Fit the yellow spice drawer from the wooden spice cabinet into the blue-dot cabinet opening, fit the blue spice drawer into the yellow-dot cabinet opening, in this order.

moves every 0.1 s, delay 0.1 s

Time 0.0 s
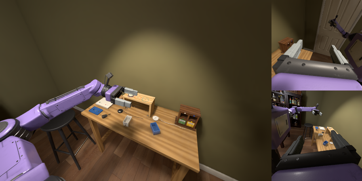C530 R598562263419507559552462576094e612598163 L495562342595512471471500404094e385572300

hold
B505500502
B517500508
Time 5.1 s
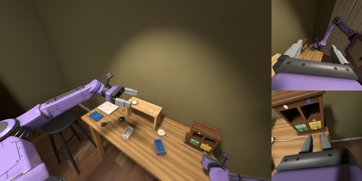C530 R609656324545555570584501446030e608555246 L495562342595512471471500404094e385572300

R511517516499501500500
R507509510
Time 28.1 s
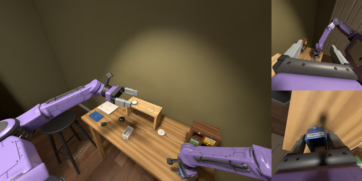C530 R568670307525597502489500599078e584551263 L495562342595512471471500404094e385572300

R496500500503500473500e438499522
R497500500502500481500e460504514
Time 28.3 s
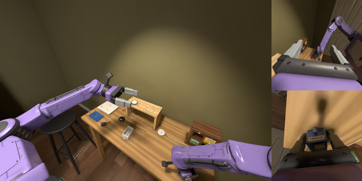C530 R568670307540591504489500599078e573550267 L495562342595512471471500404094e385572300

hold
hold
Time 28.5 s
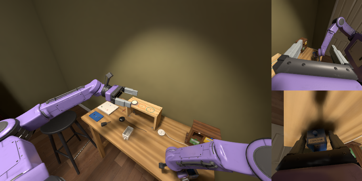C530 R567670307548588505489500599078e569551269 L495562342595512471471500404094e385572300

hold
hold
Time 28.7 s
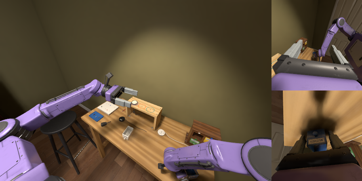C530 R567670307548587505489500599078e568551269 L495562342595512471471500404094e385572300

hold
R499500500500499500460
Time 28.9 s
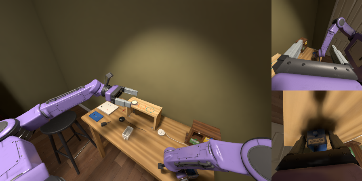C530 R567670307548587505489500599078e568551269 L495562342595512471471500404094e385572300

R500500500500499500460
R500500500500500500460
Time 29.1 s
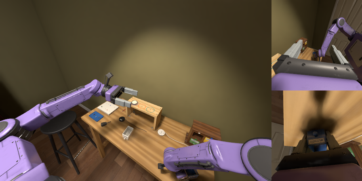C530 R567670307548587505489500599059e568551269 L495562342595512471471500404094e385572300

R500500500500500500490
R500500500500500500490
R500500500500500500490
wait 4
R501493500
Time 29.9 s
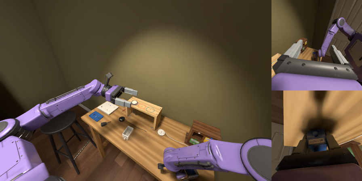C530 R567670307548587505489500599059e568551269 L495562342595512471471500404094e385572300

R504486500
R515477503500496500500
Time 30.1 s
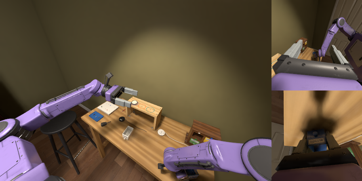C530 R567669307548587505489500599059e568550268 L495562342595512471471500404094e385572300

R526473505500491500500e524479483
R536477507500482500500e532481480
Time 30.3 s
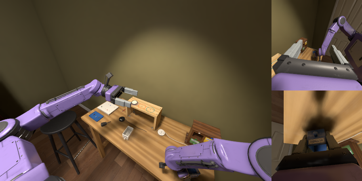C530 R570665307548587507485500599059e571547266 L495562342595512471471500404094e385572300

R539485506500475500500e536485479
R539492505500469500500e536489478
